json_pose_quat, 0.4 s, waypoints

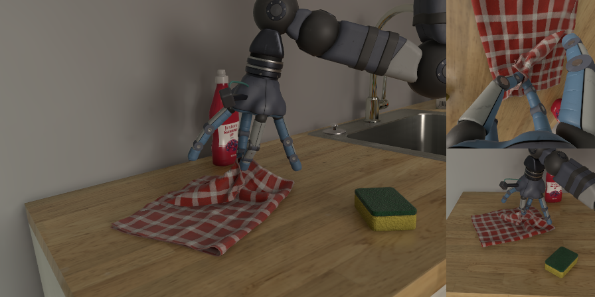R 229 -205 80, 19 -17 -97, -43 -90 7, 0, tips 0 -4 148, 90 0 145, 1 10 151, -99 0 141. Base. Camera 619 301 276, -55 -80 -26, -81 58 -7
{"arm": {"position": [0.229, -0.205, 0.080], "rotation": [0.061, 0.968, -0.216, 0.110], "gripper": 0.000, "thumb": [0.000, -0.004, 0.148], "index": [0.090, 0.000, 0.145], "middle": [0.001, 0.010, 0.151], "ring": [-0.099, 0.000, 0.141]}, "base": [0.000, 0.000, 0.000]}

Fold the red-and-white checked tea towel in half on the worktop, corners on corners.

{"arm": {"position": [0.227, -0.212, 0.082], "rotation": [0.047, 0.928, -0.352, 0.115], "gripper": 0.001, "thumb": [0.000, 0.009, 0.141], "middle": [0.000, -0.011, 0.139], "ring": [-0.100, 0.000, 0.140]}}
